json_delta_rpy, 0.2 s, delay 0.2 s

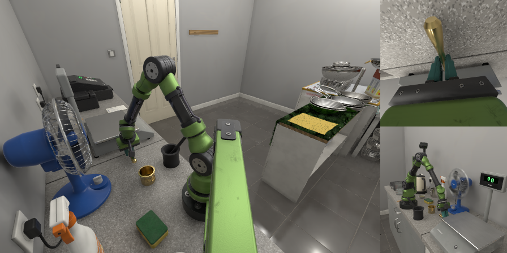R 404 -200 904, 30 -30 -91, 71 71 0, 13. Camera -7 411 1441, 13 -86 -50, -99 -15 0

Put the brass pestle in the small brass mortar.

{"arm": {"position": {"x": -34.8, "y": 20.2, "z": 28.9}, "rotation": {"roll": -5.4, "pitch": 0.6, "yaw": -8.0}, "grip": 0.00}}
